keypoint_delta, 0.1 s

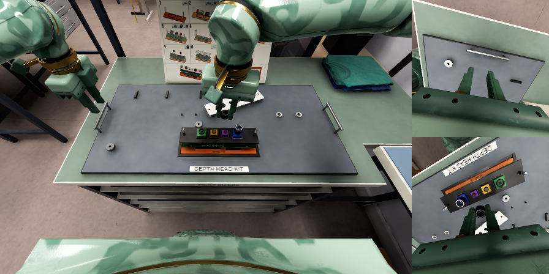R 50 319 272, 0 100 0, -98 0 21, 20. L -320 344 326, -1 100 -1, 2 1 100, 29. Base. Head 0 58. Camera 452, 0 85 53, 100 0 0

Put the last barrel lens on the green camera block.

R480501492478499508517499490 L500500500 E500499
